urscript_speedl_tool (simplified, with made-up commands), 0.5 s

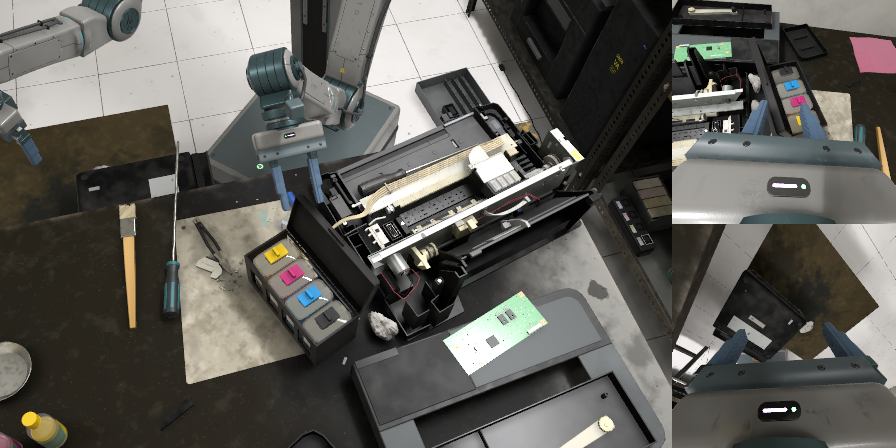R -605 1068 791, 0 100 0, -87 0 49, 110. L -23 914 580, 23 61 -76, -96 0 -29, 46. Camera 1126, 3 86 50, 100 -4 0

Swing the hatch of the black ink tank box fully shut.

right: speedl(in_tool([0.000, 0.000, 0.000, 0.00, 0.00, 0.00]), a=5)
right: rq_move(0)
left: speedl(in_tool([0.019, 0.102, 0.049, 0.00, 0.00, 0.00]), a=5)
left: rq_move(149)
